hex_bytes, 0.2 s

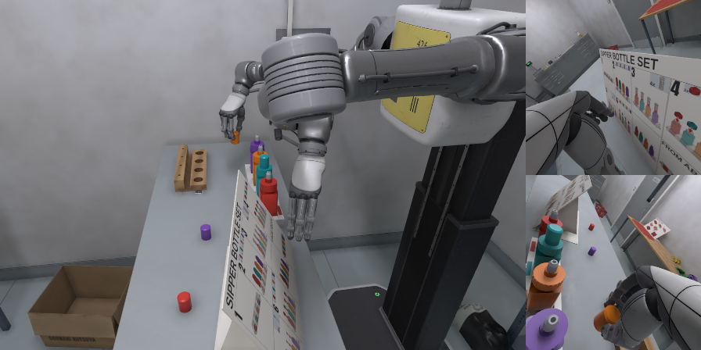R -103 510 1154, -1 100 1, -55 0 -83, 21, tips 15 30 134, 26 68 135, 7 66 135, -11 47 60. L 85 488 627, 0 100 0, 20 0 98, 104, tips 9 10 133, 25 -112 135, 6 -113 135, -11 -113 131. Base. Camera 696, 0 51 86, 100 -1 0

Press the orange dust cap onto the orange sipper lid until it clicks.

A5589070A7FA7FD579F0D800800800800800800800800800800800800800800800800800800000800800800800800800800800800800800800800800800
